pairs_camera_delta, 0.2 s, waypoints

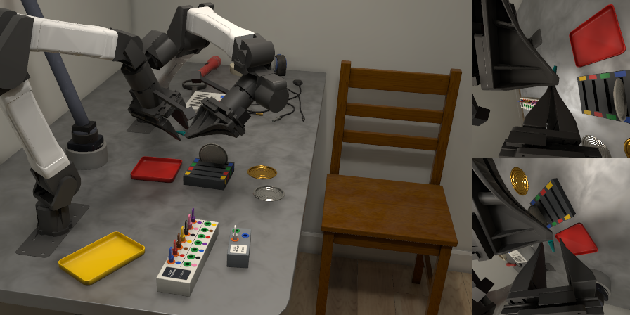R -123 -59 1320, 26 60 76, -55 74 -39, 30. L -105 -54 1316, -65 75 -11, 41 47 78, 2. Camera 656, 2 -90 -43

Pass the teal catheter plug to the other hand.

R: position x=+0 y=+0 z=+0 rotation rx=+0.0 ry=+0.6 rz=+0.5 grip=+1 | L: position x=+1 y=+1 z=+0 rotation rx=-0.3 ry=-0.2 rz=+0.0 grip=-2
